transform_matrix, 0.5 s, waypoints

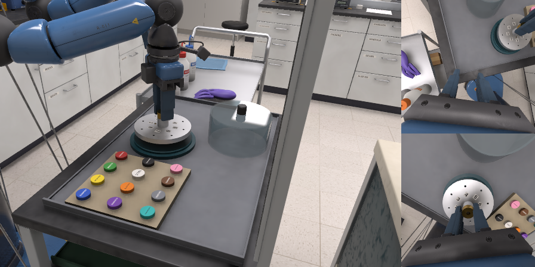R 496 -99 90, 0 0 -100, 55 -84 0, 26. L 449 134 158, 27 -22 -94, -62 -78 0, 40. Base. Camera 591 -760 417, -1 87 -50, 100 5 6
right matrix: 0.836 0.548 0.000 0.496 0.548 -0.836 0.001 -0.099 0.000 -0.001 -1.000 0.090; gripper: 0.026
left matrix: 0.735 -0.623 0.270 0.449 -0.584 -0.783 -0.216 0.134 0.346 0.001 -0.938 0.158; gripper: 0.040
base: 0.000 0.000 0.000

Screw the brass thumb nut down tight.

right matrix: 0.863 0.506 0.001 0.495 0.506 -0.863 0.001 -0.101 0.001 -0.001 -1.000 0.090; gripper: 0.041
left matrix: 0.734 -0.623 0.270 0.449 -0.584 -0.783 -0.216 0.133 0.346 0.001 -0.938 0.158
